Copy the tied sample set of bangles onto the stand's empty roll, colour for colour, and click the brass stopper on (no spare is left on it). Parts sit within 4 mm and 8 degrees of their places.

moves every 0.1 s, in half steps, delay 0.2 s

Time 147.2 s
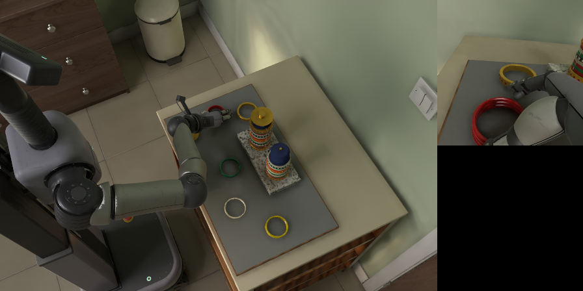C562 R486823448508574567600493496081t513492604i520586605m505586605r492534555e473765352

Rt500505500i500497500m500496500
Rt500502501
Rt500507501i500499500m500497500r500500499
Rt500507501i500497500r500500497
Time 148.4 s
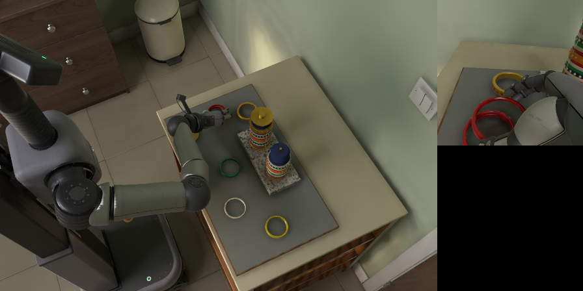C562 R487815444508574567600493495062t513502605i520575606m505578606r492534551e475761349

R534418393500526500500
R536420391500528500500
R542422392500530500500
R546424394500532500500
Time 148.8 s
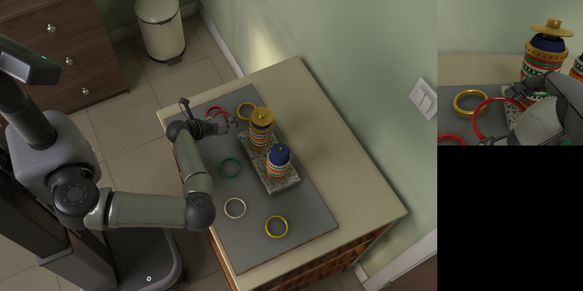C562 R493801427516574565598493483062t513502605i520575606m505578606r492535550e479753334

R553428403500532500500e491464420
R560432414498530500500
R568436427498528500500
R575440438498526500500
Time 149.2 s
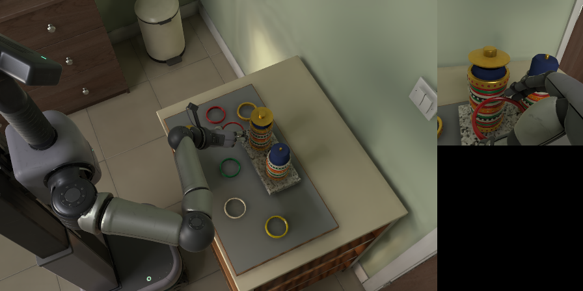C562 R502789409527574561594494466062t513502605i520575606m505578606r492535550e479745319

R586448447500524500500
R596458454500522500500
R601474463500520500500
R596490468500518498500
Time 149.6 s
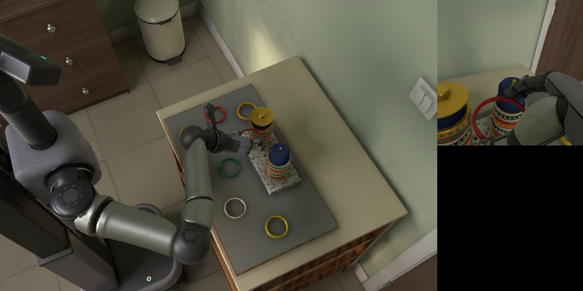C562 R515779398536575556588493452062t513502605i520575606m505578606r492535550e477740311

R583508477500512498500
R564520485e501516506
R539518492498504500500
R519510496
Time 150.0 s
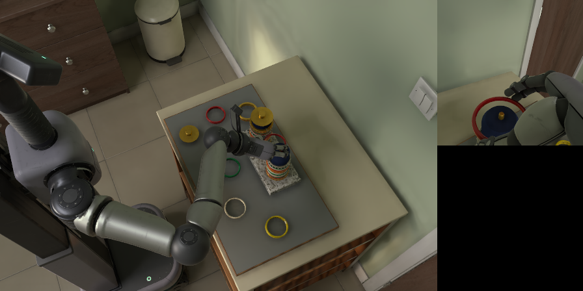C562 R532778393541574553583493444062t513502605i520575606m505578606r492535550e477738310

hold
hold
R498498502
hold
R498504502t498504500
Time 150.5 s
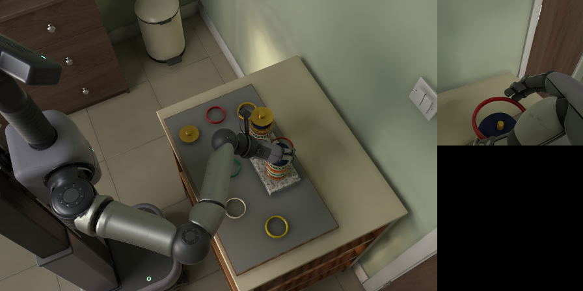C562 R536780392542575551582493443062t513502605i520575606m505578606r492535550e477740311

R496512504
R496522504
R496526502
R496534502
R496544502t501504501m500496500
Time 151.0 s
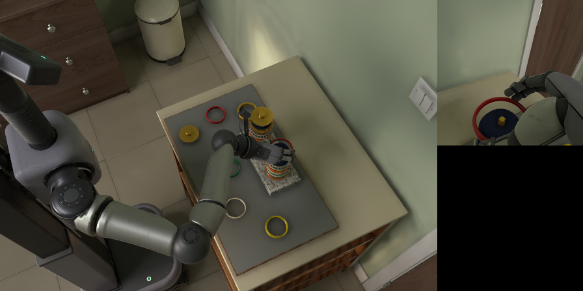C562 R535782392542575552582493443062t512502605i520575606m505578606r492535550e477741312

R498550502
R498552502
R498542500
R498524502
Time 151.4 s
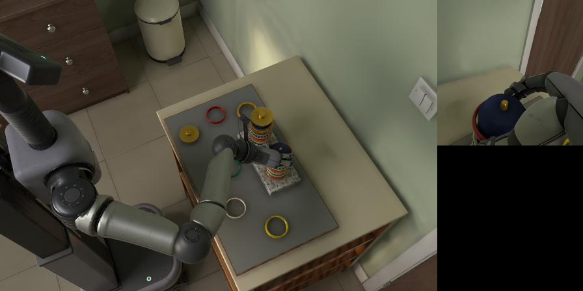C562 R535790392542575551582493443062t512502605i520575606m505578606r492535550e477743312

hold
hold
hold
hold
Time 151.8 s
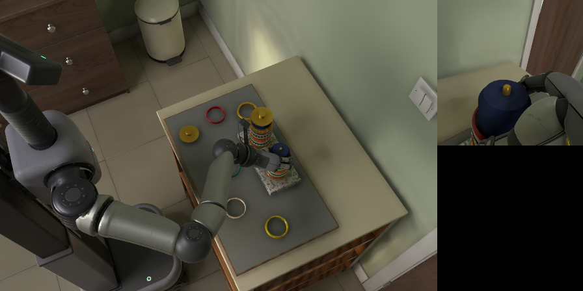C562 R535794392542575552582493443062t512502605i520575606m505578606r492535550e477745313

Rt500502500m500498500
R498496500t499500500m500499500
R498494502t500498500i500502500m500502500
R496492500t500497500i500503500m500503500
R485488488t500496500i500505500m500504500
R471486475t500495500i500508500m500507500r500500501
R454488465t500495500i500507500r500499503e483500454
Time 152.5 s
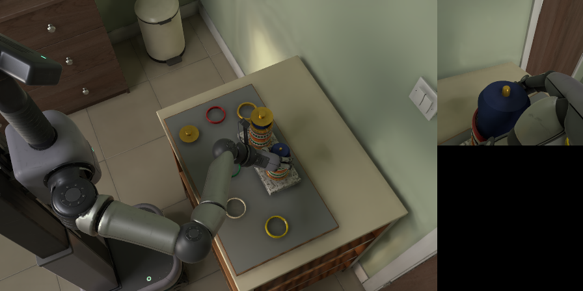C562 R535794392542575551582493443067t512499605i520578606m505580606r492535550e477745313

R440492463502498500500t500496499i500505499r500499504
R425506470r500499504
R412520478500496500500
R402536491500494500500r500500502
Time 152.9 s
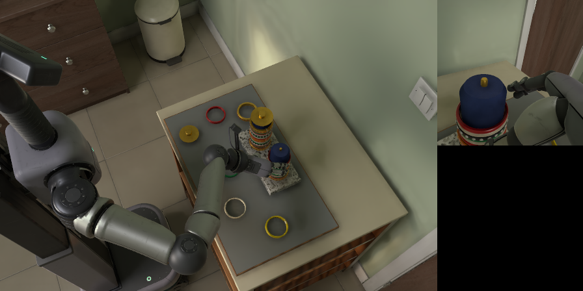C562 R528792386542575552582493444079t512494604i520585606m505586606r492534553e475745307

R397550501500494500500
R398566515500494500500
R402578527500494500500e505554531
R413586537500494500500
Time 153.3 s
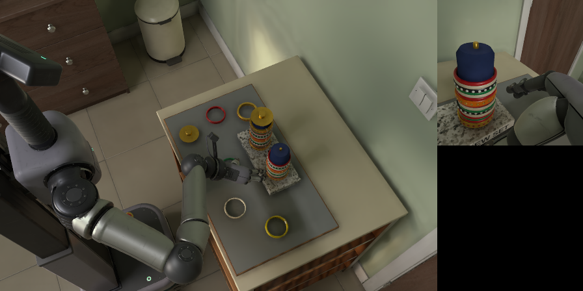C562 R511799384540574553584493446079t512493604i520583606m505586606r492534555e473747302

R425586542502494500500
R449574539
R470560533
R487536523
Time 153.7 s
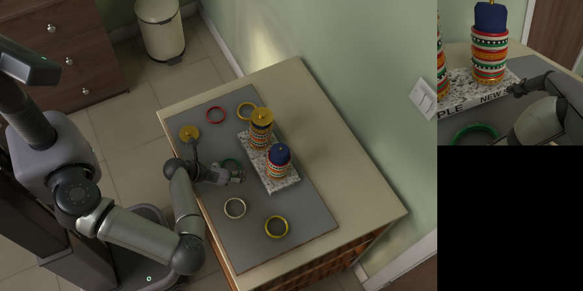C562 R497813390538574555586493449079t512493604i520583606m505586606r492534555e474756309

R495518511
hold
hold
hold
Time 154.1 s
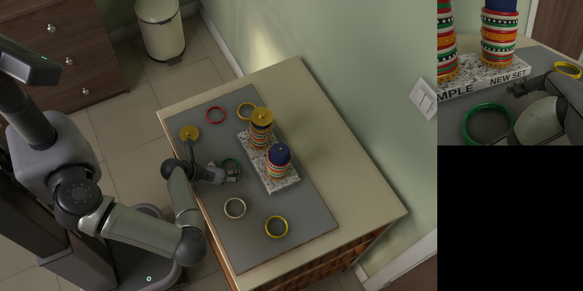C562 R495819394538574555586494449079t512493604i520583606m505586606r492534555e474761315

R503508508498500500500
R508518515
R512524521
R514524522
R508518515
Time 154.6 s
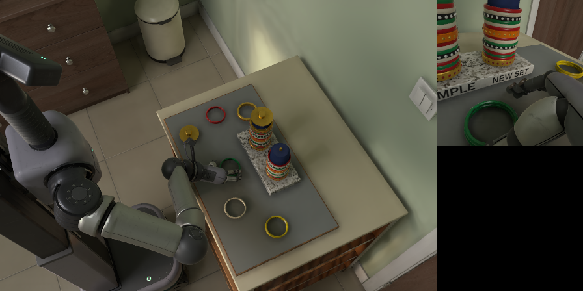C562 R496821395538574555586493449079t512493604i520583606m505586606r492534555e474762316

hold
hold
hold
hold
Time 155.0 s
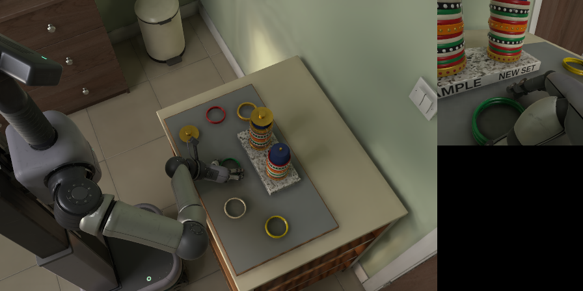C562 R497824397538574555586493449079t512493604i520583606m505586606r492534555e474763319

Rt501506500i500497499m500493499
Ri500493499m500490499
Rt500506500m500495500
Rt500505500i501499499m500495500
hold
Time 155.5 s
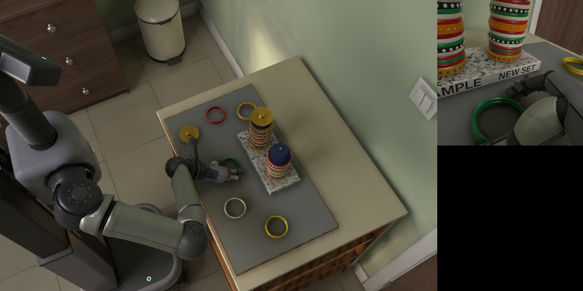C562 R497824397538574555586493449068t513498604i519577606m505579605r492534555e474763319

Rt500508501i500499500m500495500r500500498
R500498502
R500496502m500495500r500500497
R500484502
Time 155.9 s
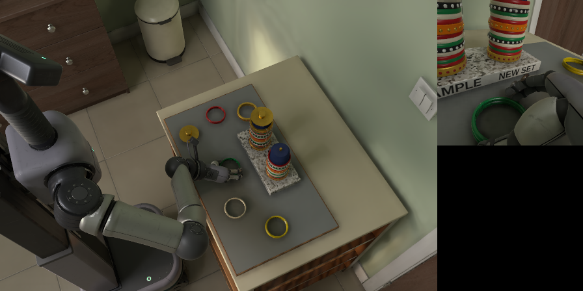C562 R497824397538574555586493449064t513501605i520577605m505578605r492534555e474763319

R502466500m500494500r500500498
R510438499r500500498e504476484
R520408498498502498500e507462477
R533386496498504498500
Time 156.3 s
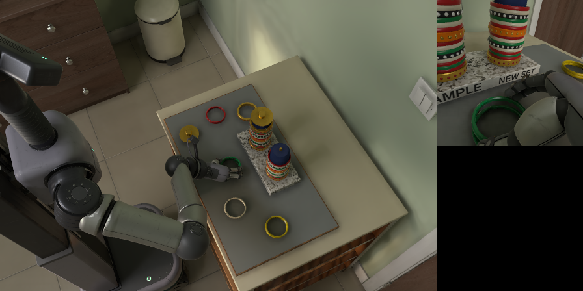C562 R498821397538574555586493449062t513502605i520575605m505579605r492534552e475762319

R541376494r500501498
R549374493500504500500
R555374492500506500500
R559382492500506500500e502444480
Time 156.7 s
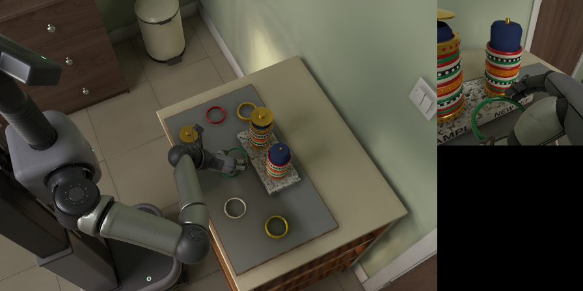C562 R504802396540574554585492448062t513502605i520575605m505578605r492535550e476754315

R563394495500506500500e500458482
R569416496e499466488
R573436496500504498500
R577460494500504498500
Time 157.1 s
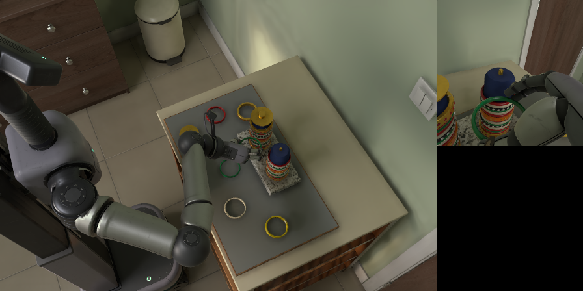C562 R514783395541575553583493445062t513502605i520575605m505578605r492535549e477745311

R577480492
R573500492
R565516491500502500500
R547520493
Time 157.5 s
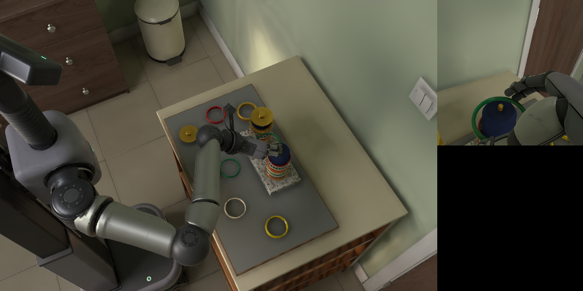C562 R527777394542574552582493444062t513502605i520575605m505578605r492535549e477741311

R527514497
hold
hold
hold
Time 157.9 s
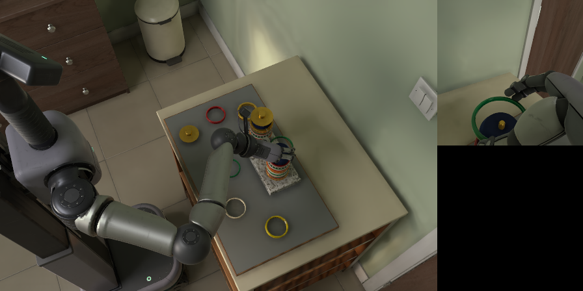C562 R535780392542574552582493443062t513502605i520575605m505578605r492535549e477741311

R496508500
R494518497t499505500
R494524499
R496528500
R498534502
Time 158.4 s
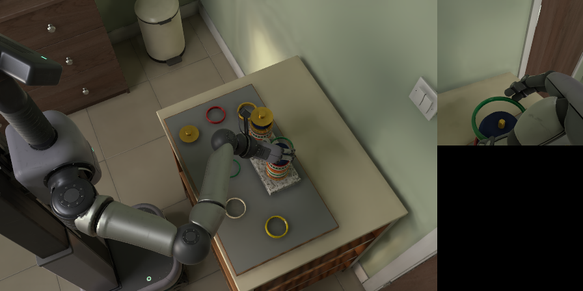C562 R535781392543574552582493443062t513502605i520575605m505578605r492535549e477742311

R498542502e499526506
R498546502
R498544502
R498530502
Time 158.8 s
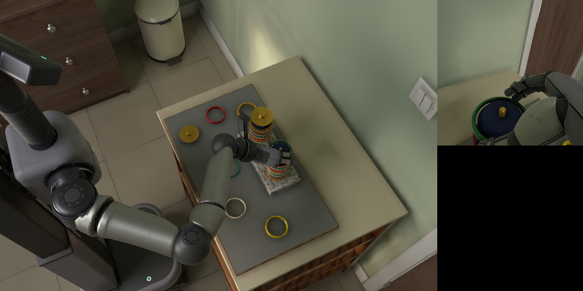C562 R535787392543574551582493443063t512501605i520575605m505578605r492535549e477744312

hold
hold
hold
hold
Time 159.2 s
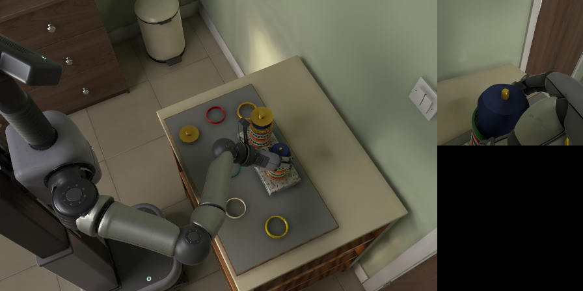C562 R535793392543574552582493443063t512501605i520575605m505578605r492535549e477747313

Rt500503500m500497500
Rt500501500m500499500
Rt500498500i500502500m500502500
Rt500497500i500503500m500503500
Rt500496500i500505500m500504500
Rt500493500i500510500m500507500r500500502
Rr500499504
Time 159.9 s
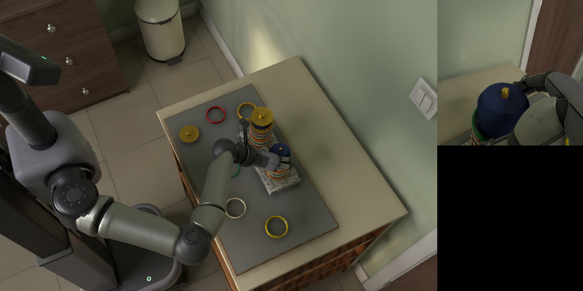C562 R535793392543574552582493443066t512499604i520577605m505580605r492535549e477747313

Rr500499504
Rm500501500r500499504
hold
R493494493r500500502
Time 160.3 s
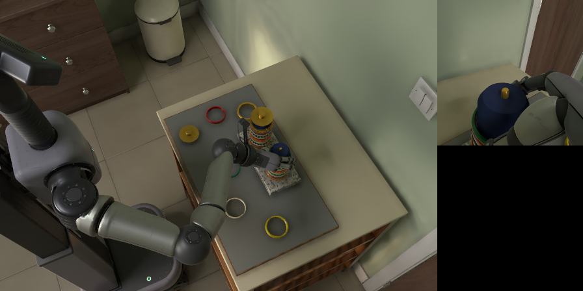C562 R535793392543574552582493443081t512493604i520587605m505587605r492534552e477747313

R482488480
R471482469
R466478462
R471480469
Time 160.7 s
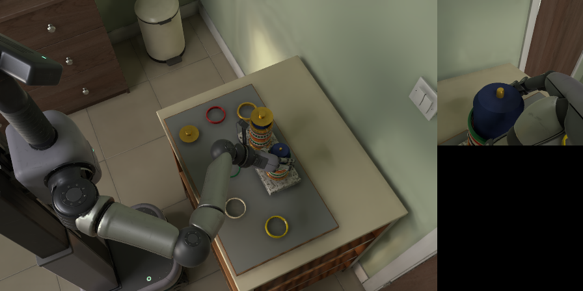C562 R534792390543574551582493443081t512493604i520586605m505587605r492534555e476747311

R482488482
hold
hold
R498498502
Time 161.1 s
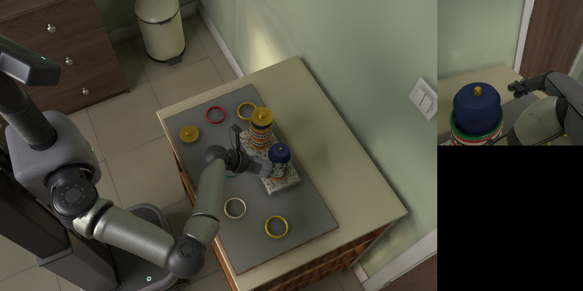C562 R530790385543574552582493443081t512493604i520586605m505587605r492534555e474745305

hold
R494498499
R476498497
R454502495
R434506501500496500500
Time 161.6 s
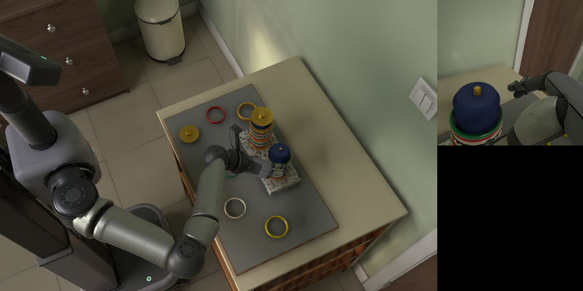C562 R529790385543574552582493443081t512493604i520586605m505587605r492534555e474745305

R422512510500494500500
R419518527500488500500e500518504
R419524545500482500500
R424532568500476500500
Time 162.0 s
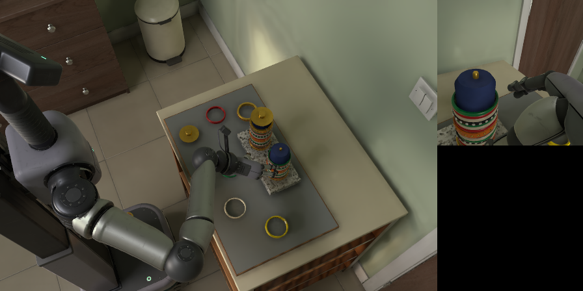C562 R520791385542574552583493444081t512493604i520586605m505587605r492534555e473745303

R430536585500472500500
R432542601500466500500
R436546610500462500500e516536572
R439550616500460500500
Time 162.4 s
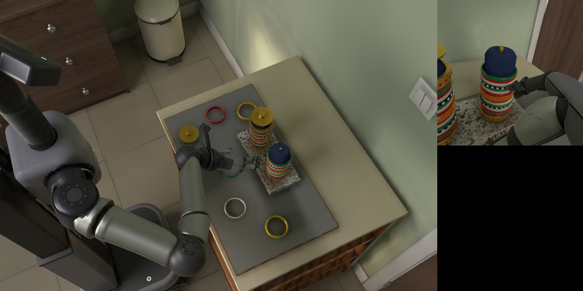C562 R507795395535574557589492455081t512493604i520586605m505587605r492534555e475749308

R443552618500460500500
R446552621500462500500
R450552623500466500500
R452556623500470500500e493538598
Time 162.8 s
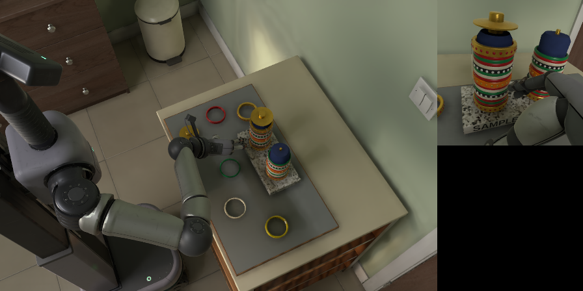C562 R497804414522574563597492475081t512493604i520586605m505587605r492534555e478755321

R455556618500476500500e485542599
R465550599e480538586
R476540576e480530570
R485526545
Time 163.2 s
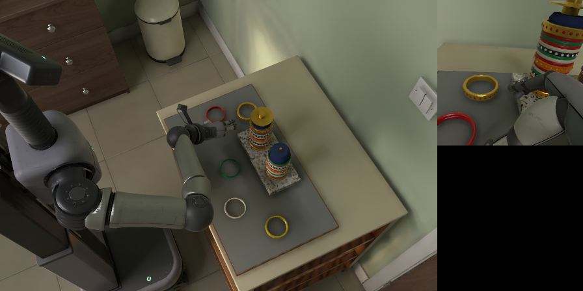C562 R488814434510575566600493494081t512493604i520586605m505587605r492534555e477760338

R494512521
hold
hold
hold
